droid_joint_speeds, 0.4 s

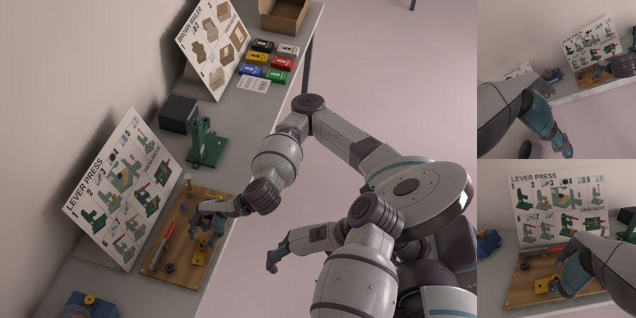R joints 98 59 -64 138 34 -87 122, 674 -150 47, 35 45 -82, 79 -61 0, 20, tips 22 29 153, 23 84 154, 9 54 93. L joints 161 45 -62 142 110 -107 99, 390 88 346, 1 0 -100, -100 0 -1, 119, tips 21 14 152, 30 -130 154, 6 -130 154. Torso joints 279. Base. Camera 497 734 1460, 4 -65 -76, -100 -6 -1

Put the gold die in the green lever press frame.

[-0.01, -0.01, 0.00, 0.01, -0.02, -0.02, 0.02, 0.82, -0.002, -0.017, 0.004, -0.003, 0.027, 0.004, 0.000, 0.000, 0.004, 0.00, 0.01, 0.00, 0.00, 0.00, 0.00, 0.00, 0.00, 0.000, 0.000, 0.000, 0.000, 0.000, 0.000, 0.000, 0.000, 0.000, 0.000, 0.000, 0.000, 0.000]
